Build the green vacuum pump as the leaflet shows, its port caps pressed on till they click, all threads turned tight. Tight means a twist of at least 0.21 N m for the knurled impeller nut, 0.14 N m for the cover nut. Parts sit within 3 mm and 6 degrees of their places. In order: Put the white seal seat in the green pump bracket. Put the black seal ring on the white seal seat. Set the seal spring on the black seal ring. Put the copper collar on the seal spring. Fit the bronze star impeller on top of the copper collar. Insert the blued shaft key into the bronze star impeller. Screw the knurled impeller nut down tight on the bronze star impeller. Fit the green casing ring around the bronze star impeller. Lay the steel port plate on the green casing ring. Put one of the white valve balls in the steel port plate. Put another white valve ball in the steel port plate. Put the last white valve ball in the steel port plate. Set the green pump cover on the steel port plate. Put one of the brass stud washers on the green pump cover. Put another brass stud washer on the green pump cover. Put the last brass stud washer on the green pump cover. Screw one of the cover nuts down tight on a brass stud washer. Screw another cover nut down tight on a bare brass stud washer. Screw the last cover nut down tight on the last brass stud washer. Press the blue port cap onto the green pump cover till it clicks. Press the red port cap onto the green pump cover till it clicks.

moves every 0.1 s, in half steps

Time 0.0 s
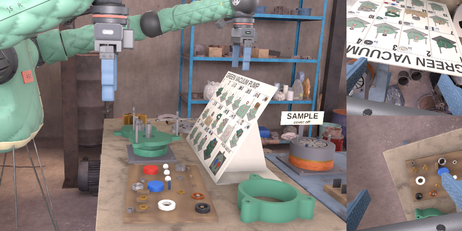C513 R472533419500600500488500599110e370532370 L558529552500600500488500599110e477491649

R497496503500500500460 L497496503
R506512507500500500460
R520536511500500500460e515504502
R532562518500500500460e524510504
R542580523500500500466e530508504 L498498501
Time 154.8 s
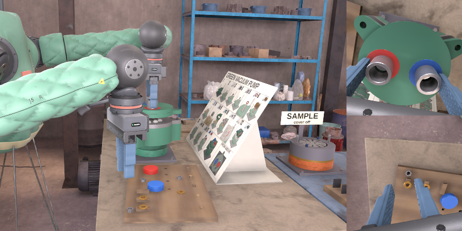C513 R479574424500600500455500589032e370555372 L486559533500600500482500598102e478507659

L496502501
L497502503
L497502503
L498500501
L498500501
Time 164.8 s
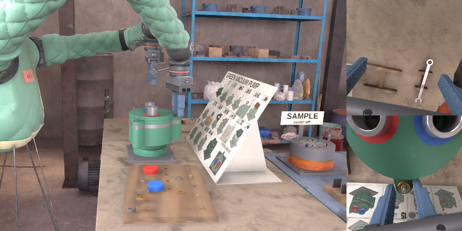C513 R507568537500600500458500591027e456459434 L481552610500600500482500598110e436510727

R498462499
R497434497e488490495
R494418487e479488483
R489428468500502500505e471494473
R485450440500506500500e462506455
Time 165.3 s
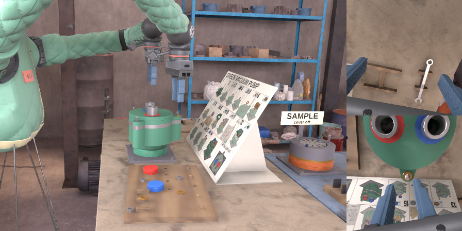C513 R507554534501600500459500591027e449456429 L481552610500600500482500598110e436510727

R481476414500508500500
R478492396500510500500
R476500386500512500500 L499498498
R474508387498512501500e439548420
R474516387498510501500e439560420
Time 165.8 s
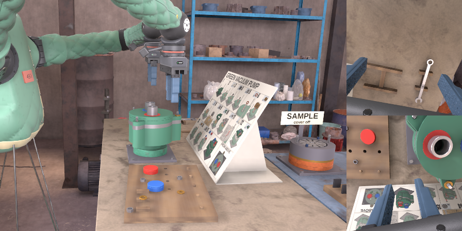C513 R502552509501600500467500594032e432463407 L481552610500600500482500598110e436510727

R475530391498508501500e443566425
R476542395498508501500e445570431
R475550399498510501500
R476552401500510500500
R476550401500510500500
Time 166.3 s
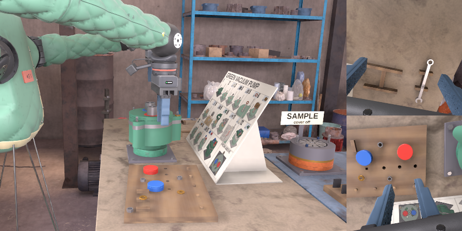C513 R496563481500600500475500597032e414483387 L481552610500600500482500598110e436510727

R476552403498510501500
R476552403498510501500e439600453
R478554400498510501500
R478554400500510500500
R479552404498510501500
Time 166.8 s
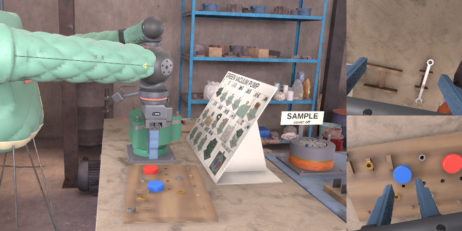C513 R491578455500600501483499599032e394513374 L481552610500600500482500598110e436511727

R479548414498508501500
R481546426498508501500
R486542452
R493534475
R497520490
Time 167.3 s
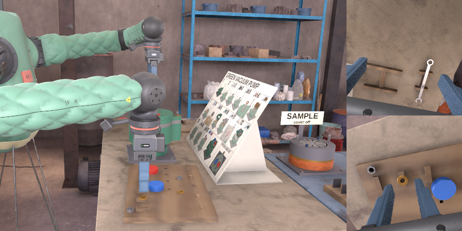C513 R488590440500600500489500599032e382538371 L481552610500600500482500598110e436511727

R498504499
hold
R496496501499500498500
hold
hold
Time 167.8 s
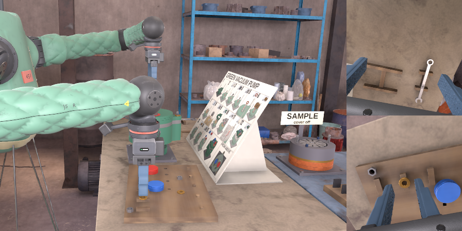C513 R487591439500600500489500599032e381539371 L481552610500600500482500598110e436511727

hold
hold
R499494502
R497494503
hold
hold
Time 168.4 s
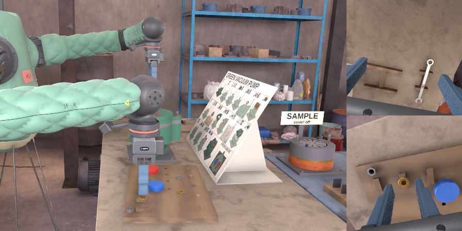C513 R487591440500600500489500599032e381539371 L481552610500600500482500598110e436511727

R498498501
R498506501
R498514501
R499518502
R496514501
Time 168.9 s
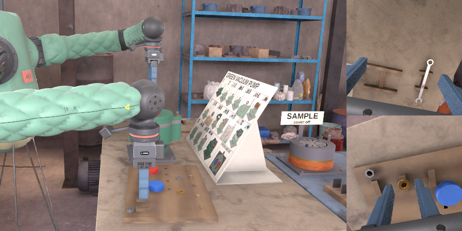C513 R488594440500600500489500599032e381539371 L481552610500600500482500598110e436511727

R496508501
hold
hold
R498496501500500500482
hold
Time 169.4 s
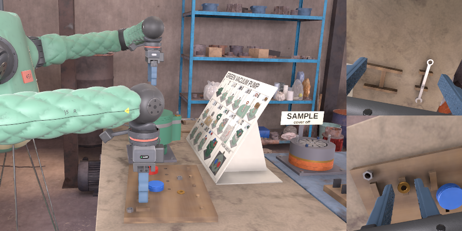C513 R487595440500600500489500599026e381539371 L481552610500600500482500598110e436511727

hold
R496496501500500500494
hold
hold
R499490502
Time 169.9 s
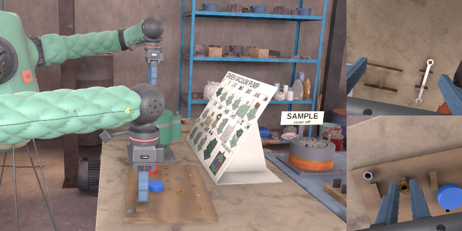C513 R487595439500600500489500599017e381539371 L481552610500600500482500598110e436511727

R499466502
R497436505
R493420519500502500500
R492416538500506500500
R488428566500510500500
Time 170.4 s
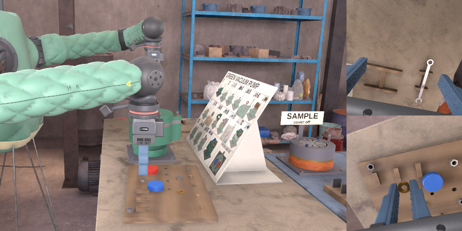C513 R487579445500600500491500600017e383535371 L481552610500600500482500598110e436511727

R484440588500514500500
R481450601500516500500e561372516
R480452606500518500500e565370523
R481454607502518501500e570372532
R482454605502518501500e572376542
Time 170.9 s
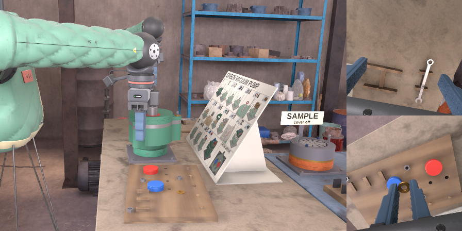C513 R483567470500600499506501600017e397506375 L481552610500600500482500598110e436511727

R481454607502518499500
R481454607502518499500
R482454605502518499500
R481456607502518499500e572394571
R482460609500518500500e576402576
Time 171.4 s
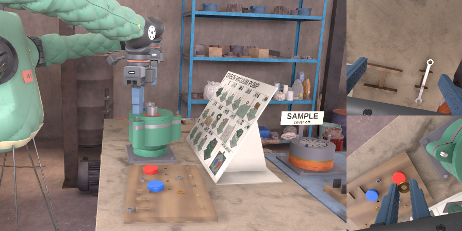C513 R478557496500600499522501598017e413477389 L481552610500600500482500598110e436510727

R480466612502518501500
R481472614502518501500
R481478614502518499500e576418597
R481486616500520500500e578424604
R481492616502520499500e578432611
